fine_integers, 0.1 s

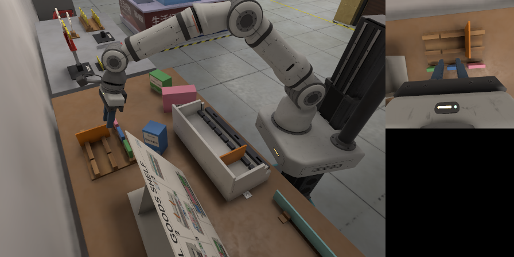R 780 -2 139, 30 10 -95, 32 -95 0, 29. Base. Camera 630 627 665, -16 -71 -69, -98 20 2
78039,-207,13875,-30080,-4912,-4962,2905,0,0,0

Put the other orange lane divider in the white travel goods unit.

83063,-2737,13330,-30044,-4918,-5257,2905,17,0,-1
